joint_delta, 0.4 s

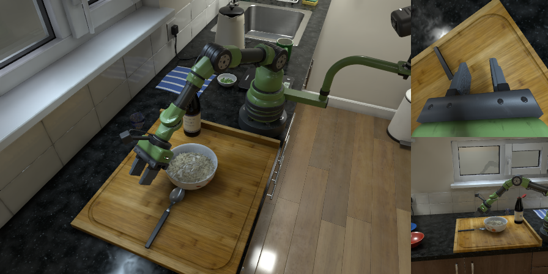R joints 27 65 71 -91 -4 -88, 474 -227 105, 65 -26 -72, -40 -92 -3, 37. Camera 901 149 756, -67 -29 -68, -39 92 0

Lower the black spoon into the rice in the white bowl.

R430545392256397711501
